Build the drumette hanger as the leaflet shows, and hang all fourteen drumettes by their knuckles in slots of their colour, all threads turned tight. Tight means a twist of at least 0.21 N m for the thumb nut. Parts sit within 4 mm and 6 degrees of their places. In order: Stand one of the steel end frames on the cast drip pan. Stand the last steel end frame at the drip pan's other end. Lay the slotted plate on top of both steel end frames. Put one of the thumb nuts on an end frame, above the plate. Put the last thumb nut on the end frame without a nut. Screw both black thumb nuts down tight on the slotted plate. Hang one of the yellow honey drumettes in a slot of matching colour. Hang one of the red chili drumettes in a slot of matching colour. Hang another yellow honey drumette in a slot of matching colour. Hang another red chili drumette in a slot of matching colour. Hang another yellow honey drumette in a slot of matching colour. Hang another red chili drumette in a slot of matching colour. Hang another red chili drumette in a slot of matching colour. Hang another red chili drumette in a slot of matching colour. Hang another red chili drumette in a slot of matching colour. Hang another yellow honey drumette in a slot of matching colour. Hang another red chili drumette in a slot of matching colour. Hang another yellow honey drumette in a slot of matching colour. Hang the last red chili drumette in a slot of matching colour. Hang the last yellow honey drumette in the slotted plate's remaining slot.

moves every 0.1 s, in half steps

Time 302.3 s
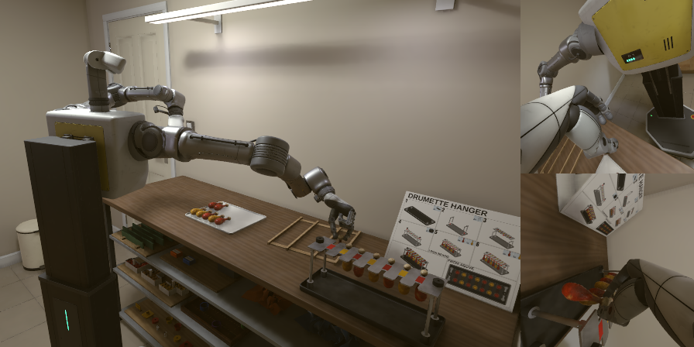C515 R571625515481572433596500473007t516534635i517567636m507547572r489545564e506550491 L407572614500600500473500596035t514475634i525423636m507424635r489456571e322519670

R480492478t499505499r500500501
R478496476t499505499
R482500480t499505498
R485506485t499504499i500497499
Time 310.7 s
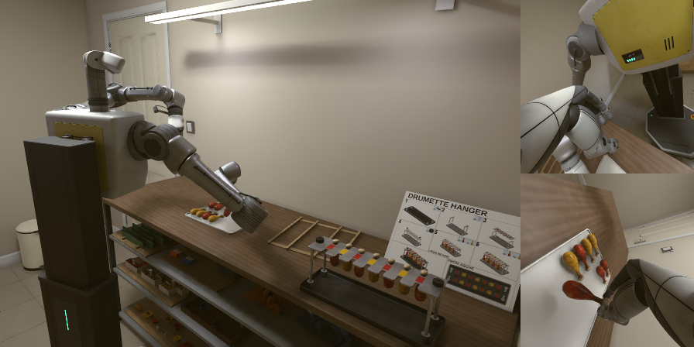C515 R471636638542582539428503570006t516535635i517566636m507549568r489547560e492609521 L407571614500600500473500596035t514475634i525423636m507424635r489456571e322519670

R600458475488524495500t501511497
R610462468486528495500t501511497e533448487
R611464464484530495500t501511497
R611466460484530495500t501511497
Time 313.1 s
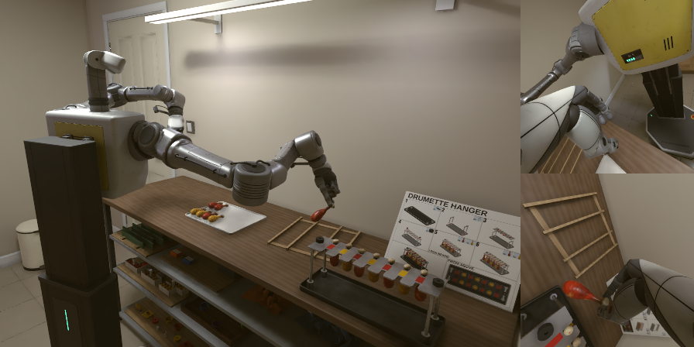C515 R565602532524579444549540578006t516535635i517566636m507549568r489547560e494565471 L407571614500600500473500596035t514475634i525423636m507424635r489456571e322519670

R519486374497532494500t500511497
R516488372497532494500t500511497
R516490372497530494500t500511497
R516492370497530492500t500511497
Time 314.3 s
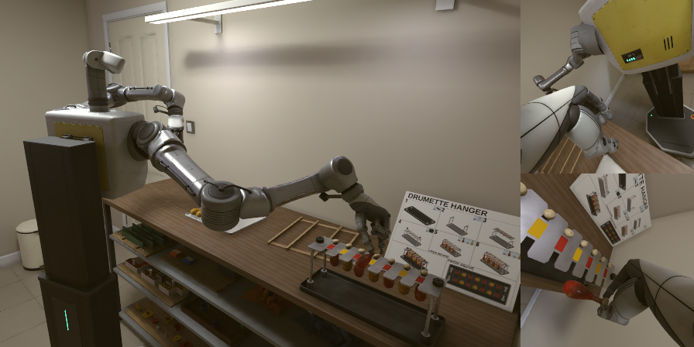C515 R582607455503575434594520527006t516535635i517566636m507549568r489547560e475575454 L407571614500600500473500596035t514475634i525423636m507424635r489456571e322519670

R558562410487528473500t500511497
R564566428487526471500t500511497
R564564456487520473500t500511497
R558556481488514479500t500511497
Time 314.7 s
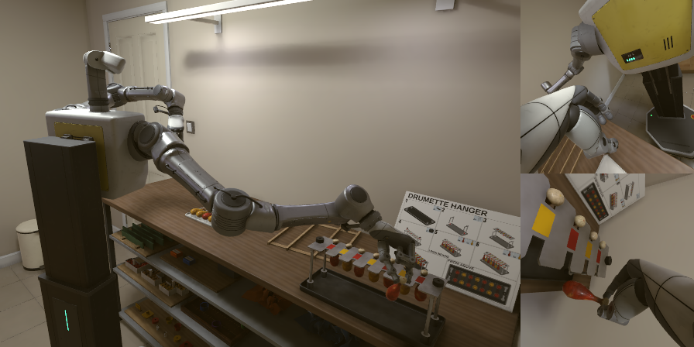C515 R593618442503571429599506511006t516535635i517566636m507549568r489547560e480583462 L407571614500600500473500596035t514475634i525423636m507424635r489456571e322519670

R546538502491508485500t500511497
R531522513t500511497
R515510513498500496500t500511497
Rt500511497
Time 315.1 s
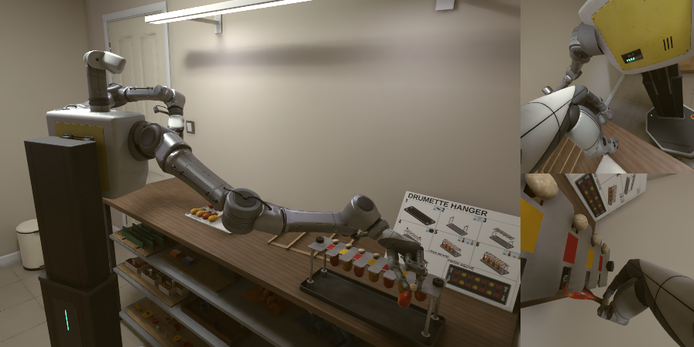C515 R602624443504567426600500506006t516535635i517566636m507549568r489547560e487586472 L407572614500600500473500596035t514475634i525423636m507424635r489456571e322519670

Rt500511497
R496498500500498498500t500511497
Rt500511497
Rt500511497
Rt500511497
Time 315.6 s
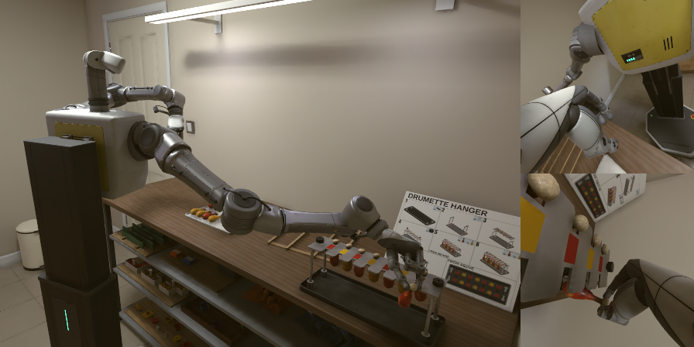C515 R602624444505567426600500507006t516535635i517566636m507549568r489547560e486586472 L407571614500600500473500596035t514475634i525423636m507424635r489456571e322519670

Rt500511497
R496498498t500511497
R494500499t500511497
Rt500511497
Rt500511497
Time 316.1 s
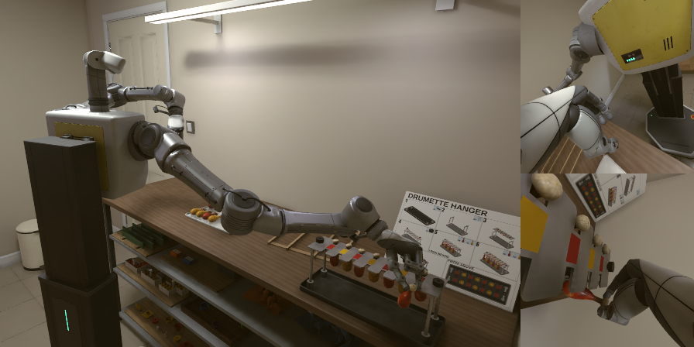C515 R601624444505567426600500507006t516535635i517566636m507549568r489547560e486586471 L407571614500600500473500596035t514475634i525423636m507424635r489456571e322519670

Rt500511497
Rt500511497
R502496504t500511497
R509496511t500511497
R516496519t500511497
R516496523t500511497
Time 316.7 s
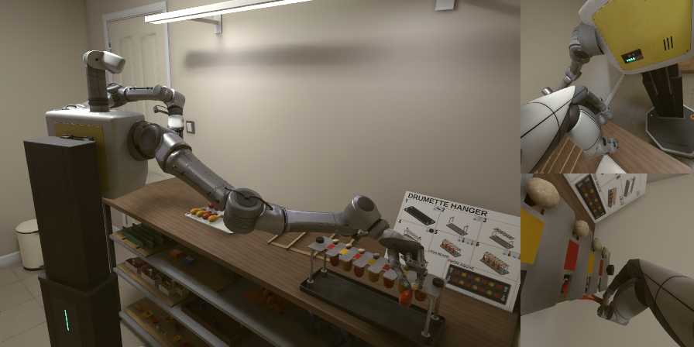C515 R603624446505567426600500507006t516535635i517566636m507549568r489547560e488586474 L407571614500600500473500596035t514475634i525423636m507424635r489456571e322519670

R518496524500500500500t500511497
R516498525t500511497
R514500521t500511497
R510502517t500511497
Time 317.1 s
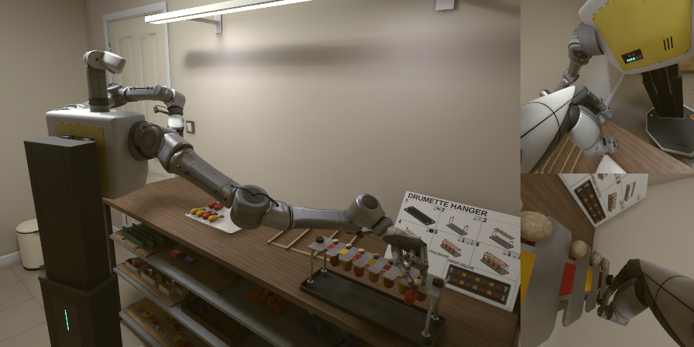C515 R608625451505567426600500507006t516535635i517566636m507549568r489547560e493585480 L407572614500600500473500596035t514475634i525423636m507424635r489456571e322519670

R505502514t500506499i501495499
Rt500501500i500500501
Rt500499500i500501500
hold
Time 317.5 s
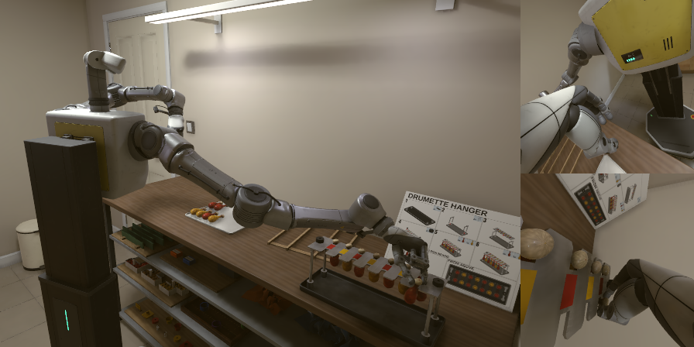C515 R609625452505567426600500507008t516534635i516568637m507549568r489547560e494586482 L407572614500600500473500596035t514475634i525423636m507424635r489456571e322519670

Rt500499500i500500499
Rt500499500i500501500
Rt499495499i499505499m500500501
Rt499494499i499507499m500500502r500498505
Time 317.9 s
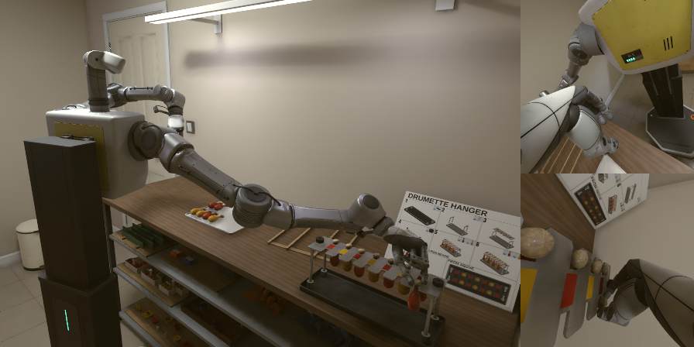C515 R609625452505567426600500507011t515532635i516569636m507549568r489547560e494586482 L407571614500600500473500596035t514475634i525423636m507424635r489456571e322519670

Rt499496499i499505499m500498507
Ri500502500m500499505r500499506
Rm499499507r500499506
Rm499500506r500499505
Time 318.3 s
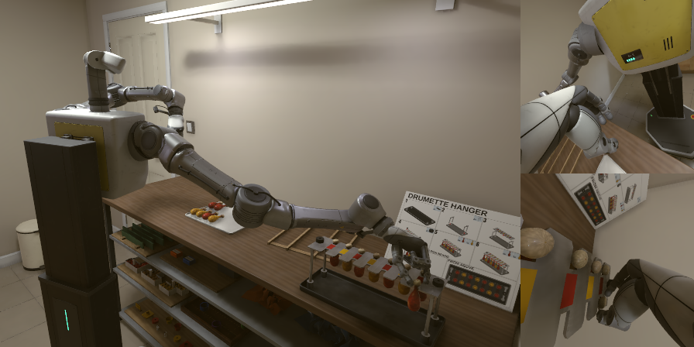C515 R609625452505567426600500507017t515528634i516574635m507547574r489545567e494586482 L407571614500600500473500596035t514475634i525423636m507424635r489456571e322519670

Ri500499500m500500506r500499504
Rm500500502
Rm500500502
R496486500
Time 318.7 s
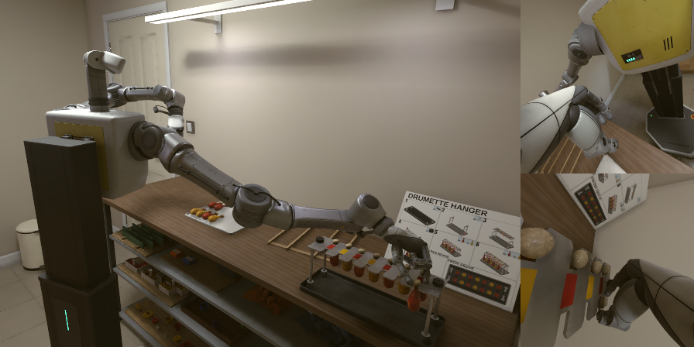C515 R609625452505567426600500507016t515528634i516574635m507547579r489544571e494586482 L407572614500600500473500596035t514475634i525423636m507424635r489456571e322519670

R494468503
R484460518500496502500
R469466537502490504500
R451476561505482508500
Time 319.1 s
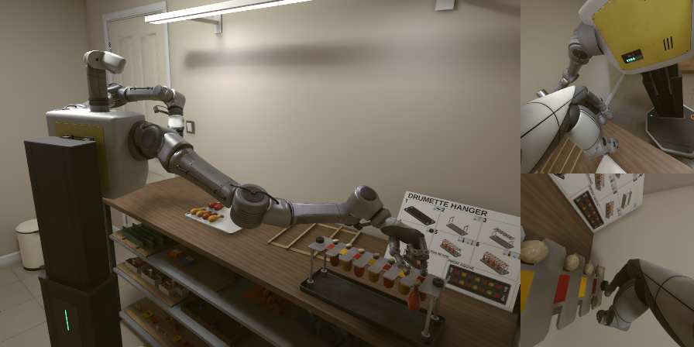C515 R606619456507567426599501510016t515528634i516574635m507547580r489544571e491585477 L407572614500600500473500596035t514475634i525423636m507424635r489456571e322519670

R437480582505476512500e464508453
R429484597507474513500e464506457
R425486601507472515500
R425492603507472515500
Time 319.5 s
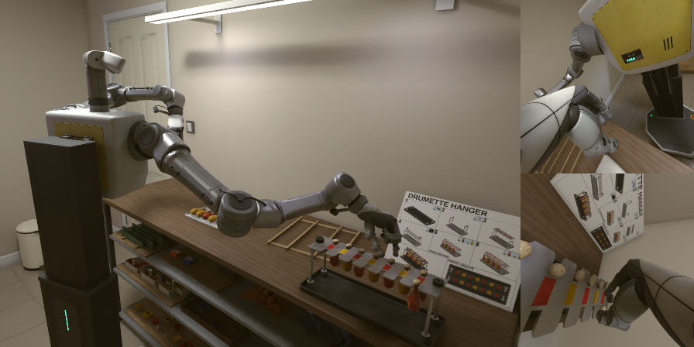C515 R594616475514571431596508528016t515528634i516574635m507547580r489544571e483587468 L407571614500600500473500596035t514475634i525423636m507424635r489456571e322519670

R425494603507470515500
R425494603510470517500
R425494603510470517500
R425496605510470517500
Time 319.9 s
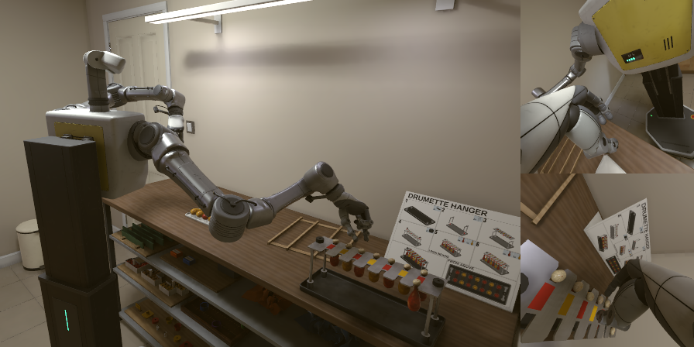C515 R579615497521576439586515549016t515528634i516574635m507547580r489544571e479588464 L407572614500600500473500596035t514475634i525423636m507424635r489456571e322519670

R427498605510468519500e504496502
R427498605510468519500
R427500605510466519500
R427502605510464521500
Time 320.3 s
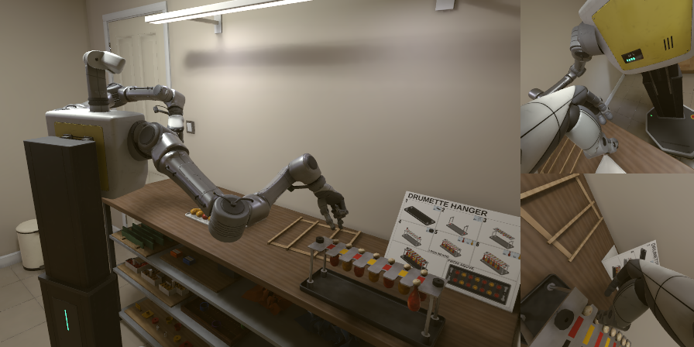C515 R565616519525582449570521568016t515528634i516574635m507547580r489544571e479588465 L407572614500600500473500596035t514475634i525423636m507424635r489456571e322519670

R429504605510462521500
R429506605510462523500
R431510605510460525500
R433512605510458525500
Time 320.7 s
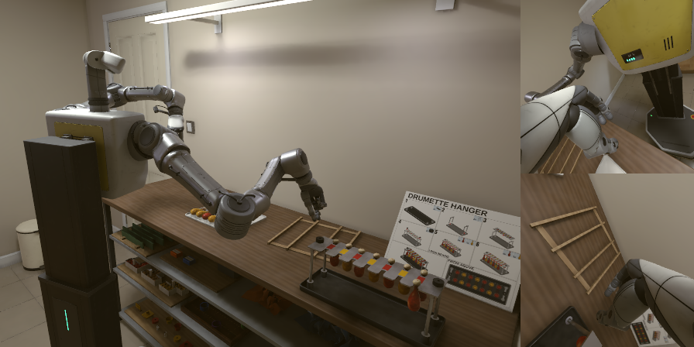C515 R553617539524588459549525583016t515528634i516574635m507547580r489544571e483588469 L407571614500600500473500596035t514475634i525423636m507424635r489456571e322519670

R433516605510456525500
R431518605510456525500
R433520605510458525500
R433522605510460523500
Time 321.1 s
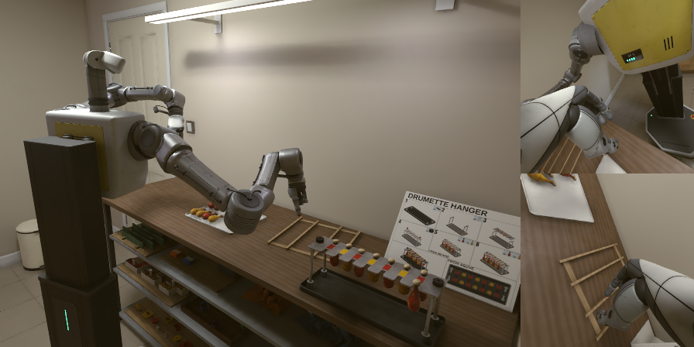C515 R538622564519594472513526596016t515528634i516574635m507547580r489544571e490588478 L407571614500600500473500596035t514475634i525423636m507424635r489456571e322519670

R433524607508462521500
R431524605506466520500
R431522605506468518500e526524582
R431522605508470517500e518532585
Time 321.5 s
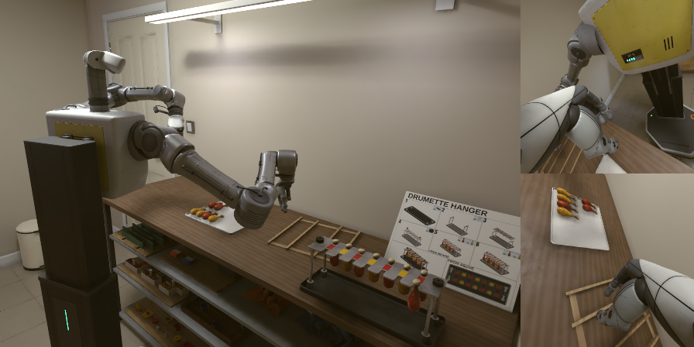C515 R526627583512597478489523597016t515528634i516574635m507547580r489544571e496591492 L407571614500600500473500596035t514475634i525423636m507424635r489456571e322519670

R429522605505472516500e514532591
R429522605505474514500e511532595
R429520605505476512500e505532600
R429520603505478512500
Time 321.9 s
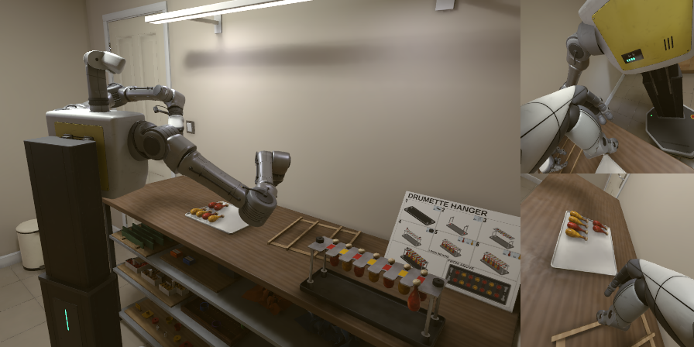C515 R511633607506598483466518592016t515528634i516574635m507547580r489544571e498597511 L407572614500600500473500596035t514475634i525423636m507424635r489456571e322519670

R429520603505478510500
R427520605505478510500
R427520605505480510500
R427520603505480510500
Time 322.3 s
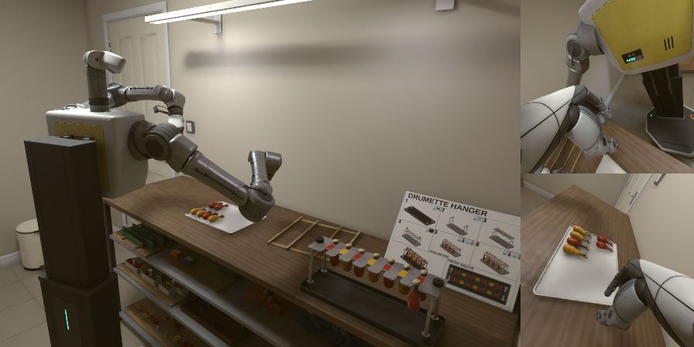C515 R497638629501599486451513586016t515528634i516574635m507547580r489544571e497602532 L407571614500600500473500596035t514475634i525423636m507424635r489456571e322519670

R427520601505480508500
R427520601503482508500
R427522601503482508500
R427522601505482508500
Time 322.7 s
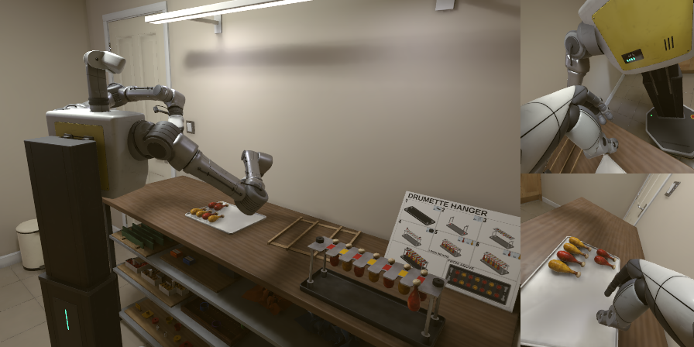C515 R482643651496599487439508579016t515528634i516574635m507547580r489544571e491605554 L407571614500600500473500596035t514475634i525423636m507424635r489456571e322519669

R427522601505482508500
R429524601505484506500
R429526601505484506500
R432528595505486506500
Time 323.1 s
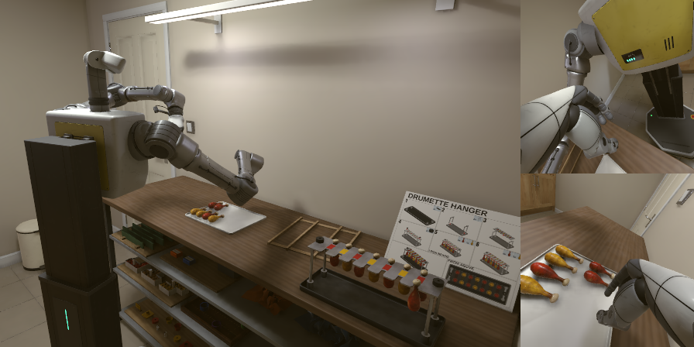C515 R468648672493599488429503570016t515528634i516574635m507547580r489544571e481603576 L407572614500600500473500596035t514475634i525423636m507424635r489456571e322519669

R439528582504486504500
R452526563504490504500
R468524541504494502500
R484518522502498500500
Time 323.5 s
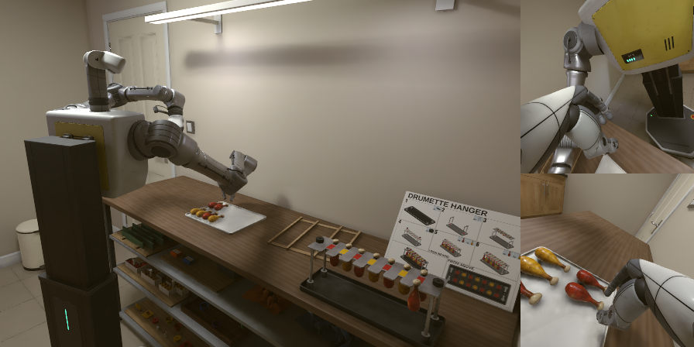C515 R459654686490599489424500565016t515528634i516574635m507547580r489544571e470599592 L407572614500600500473500596035t514475634i525423636m507424635r489456571e322519669

hold
R498500498
hold
hold
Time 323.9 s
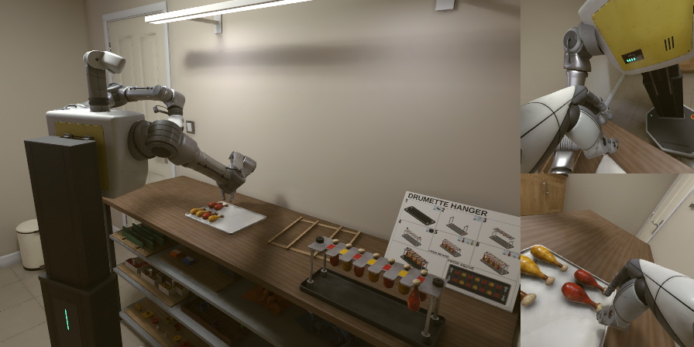C515 R457656688491599489423500564016t515528634i516574635m507547580r489544571e469599594 L407571614500600500473500596035t514475634i525423636m507424635r489456571e322519669

hold
hold
R500498496
hold
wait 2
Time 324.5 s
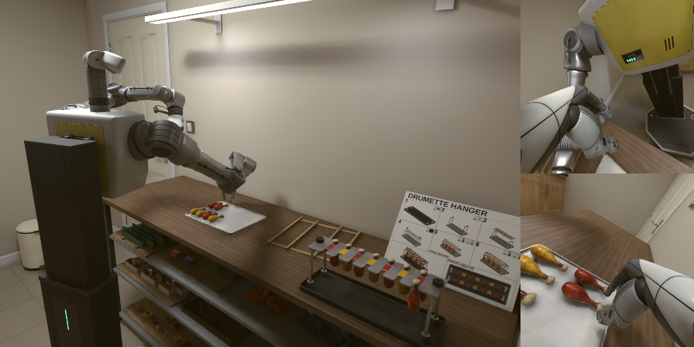C515 R458656688491599489423500564016t515528634i516574635m507547580r489544571e469599593 L407571614500600500473500596035t514475634i525423636m507424635r489456571e322519669

R496514496502502500500
R494532497502504500500t500501500i500498500
R493540495t501504500i500495500
R496530496i500495500
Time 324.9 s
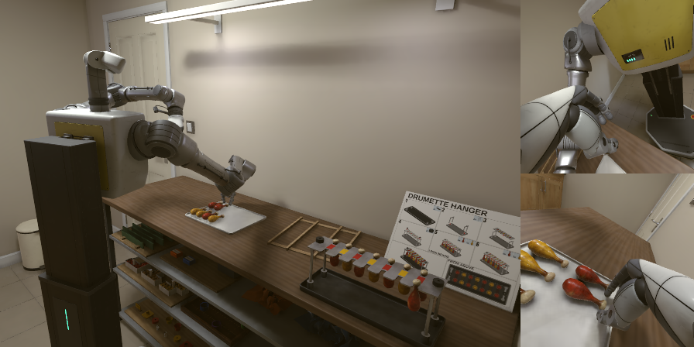C515 R457661687490599490425499566014t515529634i516572636m507547580r489544571e468601593 L407571614500600500473500596035t514475634i525423636m507424635r489456571e322519669

R498516498t500504500i500495500
Rt501504500i501495500
Ri501494500
Rt500501500i500496500
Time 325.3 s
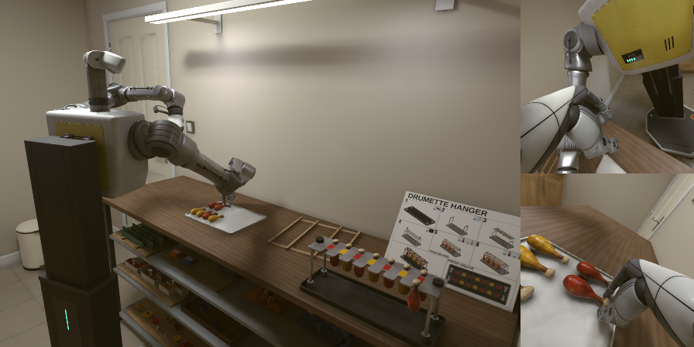C515 R457664688491599490425499566008t516533634i517567636m507547580r489544571e467601593 L407571614500600500473500596035t514475634i525423636m507424635r489456571e322519669

R498498496t500503499i500496498m500500499r500500499
Rt501507498i501493497m500500497r500500497
Rt501508498m500500496
Rt501509498i501493499r500500497
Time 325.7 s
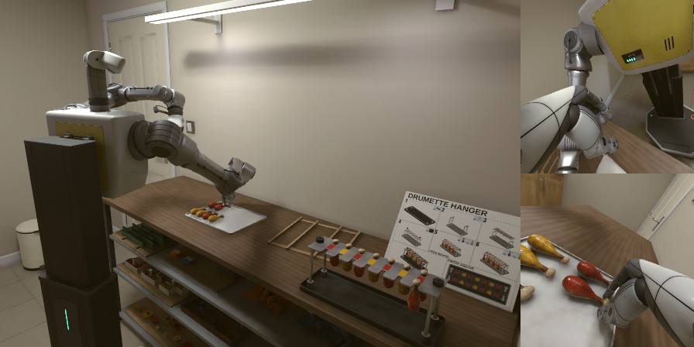C515 R457664687491599490425499566007t516533634i517565635m507547578r489544569e467601593 L407571614500600500473500596035t514475634i525423636m507424635r489456571e322519669

Rt501509498m500500497r500500497
Rt501509498i501493498m500500497r500500497
R498496496502500498500t501508498m500500497r500500497
R498490496509500491500t501508498m500500497r500501497
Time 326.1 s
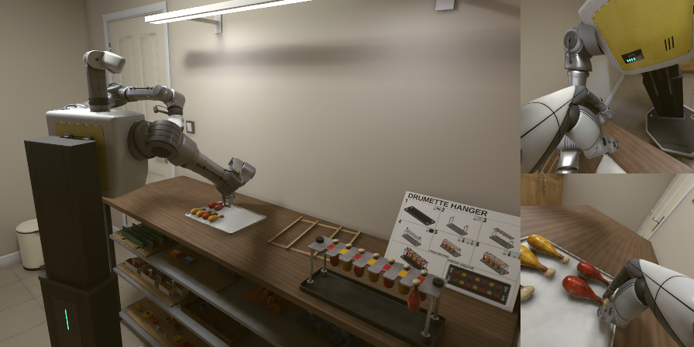C515 R457664687491599490425500566006t516534634i517565635m507547574r489544565e467602593 L407571614500600500473500596035t514475634i525423636m507424635r489456571e322519669

R495480494518500482500t501509498m500500497r500501497
R493470491532500473500t501509498m500500497r500501497
R491464487543500464500
R491462485548500459500t501508498m500500497r500501498e509558419
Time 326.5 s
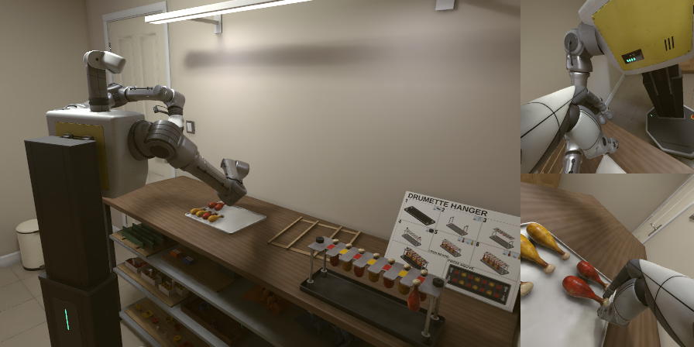C515 R457659687506600506425500566006t516534634i517565635m507547571r489545562e472610580 L407572614500600500473500596035t514475634i525423636m507424635r489456571e322519669

R489462487550500459500
R489464491547500462500
R489462491543500464500t501508498m500501499r500501500
R489454491537500468500
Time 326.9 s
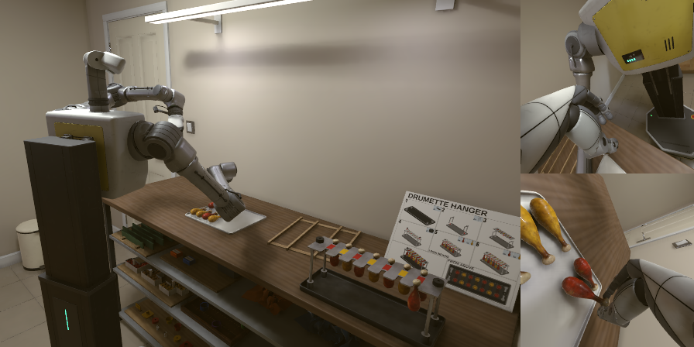C515 R456650686535584541425500566006t516534634i517565635m507547568r489546560e470620566 L407571614500600500473500596035t514475634i525423636m507424635r489456571e322519669

R491448487533500471500
R500450480526504478500
R513458467517508484500
R531466445513514487500
